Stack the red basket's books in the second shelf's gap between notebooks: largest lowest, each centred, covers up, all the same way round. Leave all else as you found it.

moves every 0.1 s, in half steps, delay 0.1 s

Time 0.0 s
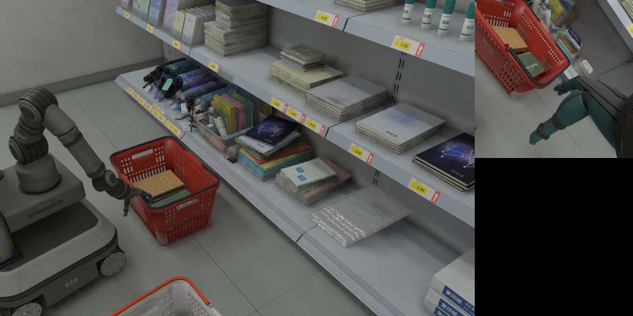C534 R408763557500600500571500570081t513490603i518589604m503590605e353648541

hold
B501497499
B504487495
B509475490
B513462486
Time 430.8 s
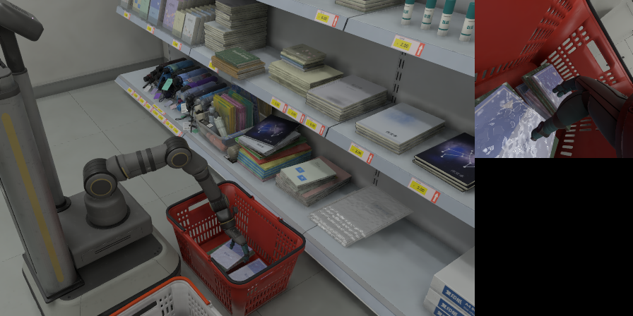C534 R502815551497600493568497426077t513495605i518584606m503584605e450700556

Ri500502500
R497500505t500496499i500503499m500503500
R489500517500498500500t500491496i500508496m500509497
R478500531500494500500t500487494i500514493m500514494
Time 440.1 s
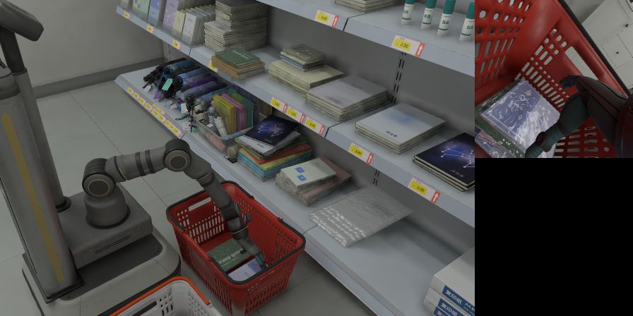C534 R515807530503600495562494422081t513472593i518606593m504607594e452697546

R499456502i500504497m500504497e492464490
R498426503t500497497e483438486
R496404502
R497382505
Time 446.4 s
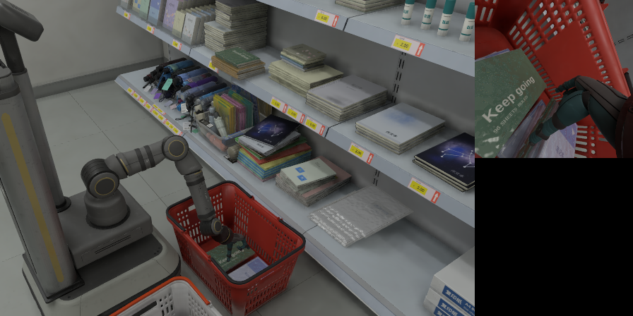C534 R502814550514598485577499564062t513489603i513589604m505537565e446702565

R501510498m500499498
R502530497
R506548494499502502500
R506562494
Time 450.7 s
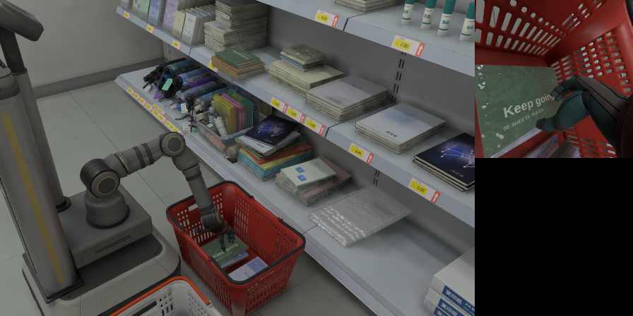C534 R488818568515597480520517596048t513510605i518570605m504570605e442702572

R466488542484422514500t500501500i500498500m500498500
R464486541484422514500t500506499i500496500m500498500
R464486541483422515500t500498500i500501500m500499500
R466486542481422514500i500501500
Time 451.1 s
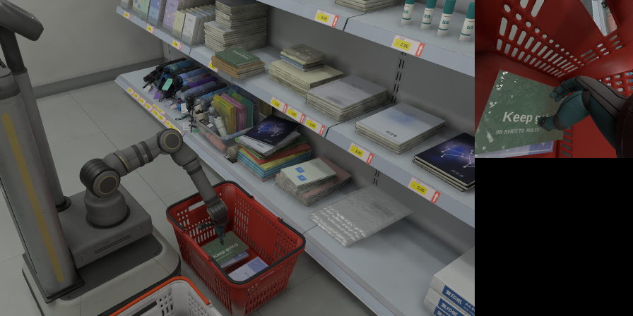C534 R483816574517596478477526594043t513513604i518567605m504569605e439702576

R466488542483422515500e468520539
R468488539484426514500e467516536
R475492527489446510500
hold
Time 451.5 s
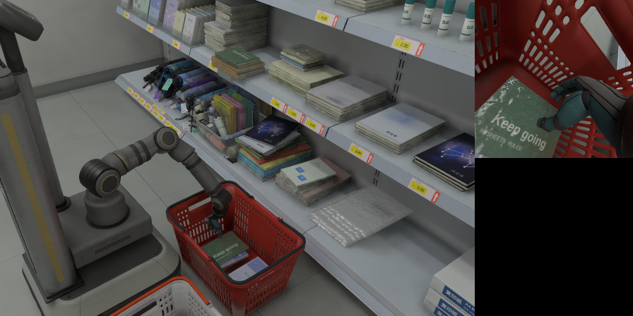C534 R478814580519595477443530577045t513511605i518568605m504569605e434704582

R494498506496488502500
hold
hold
hold
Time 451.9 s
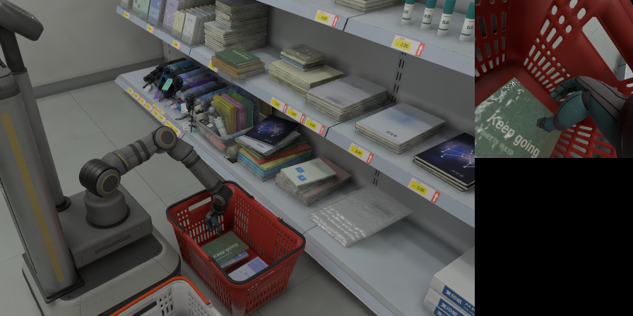C534 R478814580519595476441531575045t513511605i518568605m504569605e433705583

R501520498
R501540498500498500500
R501560498497498498500
R500568500493498493500
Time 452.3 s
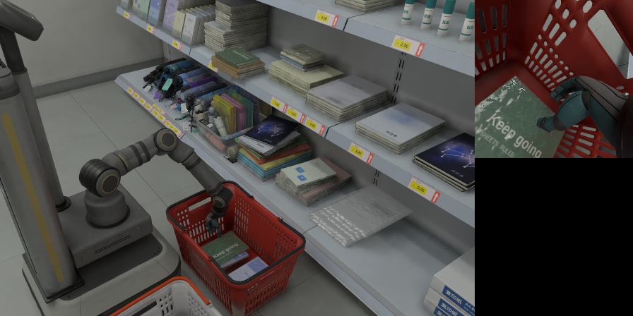C534 R478819580520595476441531574045t513511605i518568605m504569605e434709582

R500562500484500487500
R500552500477500480500t500501500i500498500m500498500
R501538498469500475500t500505500i500497500m500499500
R502526497465500473500t500502500i500498500m500498500
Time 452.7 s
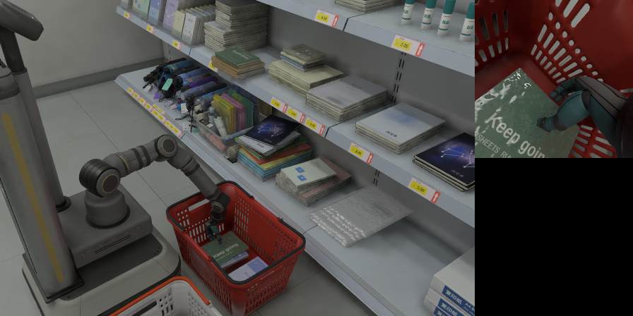C534 R478828579529588463445547569041t513513605i518566605m504568605e431715585

R504518493462500470500m499500500
R507510493463500469500t500506499i500496500m500497500
R509506489463500469500t500502500i500498500m500498500
R509502489465500470500t500504500i500495500m500495500
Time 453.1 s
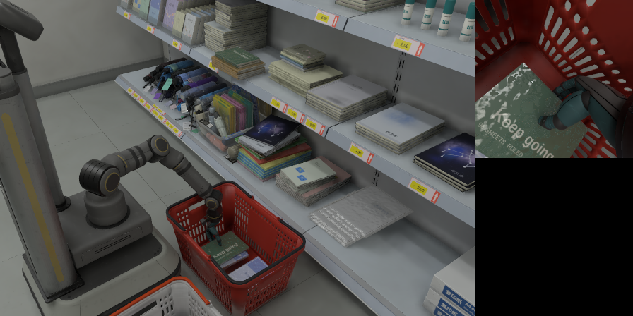C534 R479830578541575449453566558036t513516604i518564605m503566605e421720591

R507496493474500478500t500504500i500495500m500495500
R503492499i500495500
R500486500t499504500i500495500m500496500
R499480502500500500500t499503500i500501500m500496500
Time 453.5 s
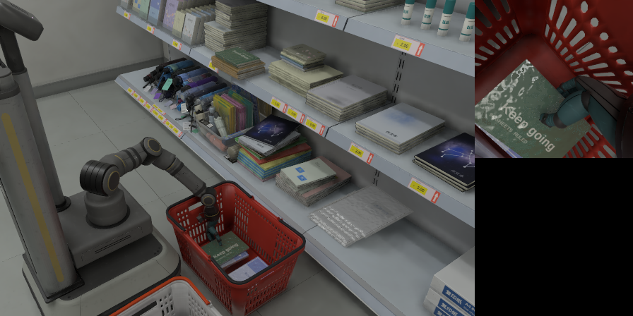C534 R480828577548565441460576550026t513520604i518558605m503560605e415724593

R500478500t500504500m500496500
R500476500t500504500i500502500m500496500
R501476498502500501500t500504500m500496500
R501476498t500504500m500496500
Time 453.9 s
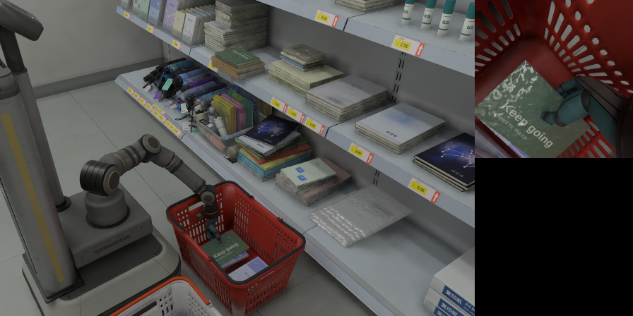C534 R480825577548565441459576551021t513524604i518561605m503556605e415720594

Rt500501500i500498500m500499500
Rt501507498i500494499m500498499
Rt501514495i499489497m500496498
Rt501514495i499490497m500495498
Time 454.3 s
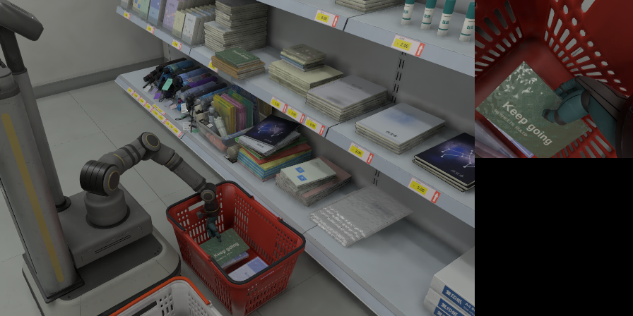C534 R481823577547566441459575551010t513532603i518555604m503554605e415719594

Rt501510496i500493498
Rt501510496i500493498m500495498
Rt501512495i500491497m500493497
Ri500490497
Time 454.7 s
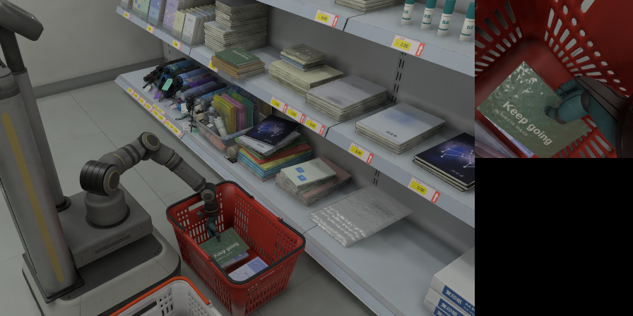C534 R481823577547566441459576551007t513534602i518553604m503553604e415719594

Rt501512495
Rm501493498
Rt502513495
Rm501493498
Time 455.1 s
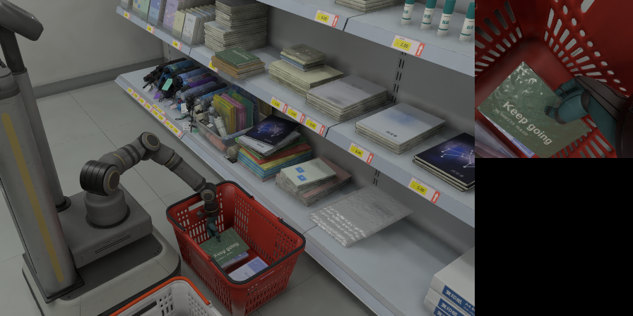C534 R480823577547565441459576551006t513534602i518552604m504552605e415719594

R500496500
R502484497
R503470495498500499500
R508458491
